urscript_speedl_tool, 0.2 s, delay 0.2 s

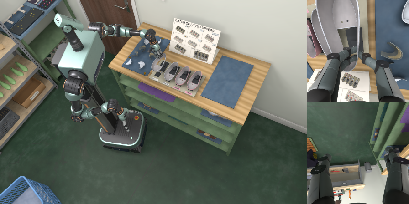R -371 1558 741, 36 93 -7, 44 -10 89, 126, tips 0 -75 146, 12 74 147, -12 74 147. L -175 1595 1358, 16 98 -14, -73 22 65, 0, tips 0 6 145, 12 -7 147, -12 -7 146. Base. Camera 1726, -12 86 49, 99 14 0

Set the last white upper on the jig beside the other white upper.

speedl(in_tool([-0.001, 0.001, 0.001, 0.00, 0.00, 0.00]), a=5) # right
rq_move(0) # right
set_thumb([0.000, 0.000, 0.000]) # right
set_index([0.000, 0.000, 0.000]) # right
set_middle([0.000, 0.000, 0.000]) # right
speedl(in_tool([-0.001, -0.002, 0.001, 0.00, 0.00, 0.00]), a=5) # left
rq_move(255) # left
set_thumb([0.000, 0.000, 0.000]) # left
set_index([0.000, 0.000, 0.000]) # left
set_middle([0.000, 0.000, 0.000]) # left
set_base([0.002, 0.000, 0.00])
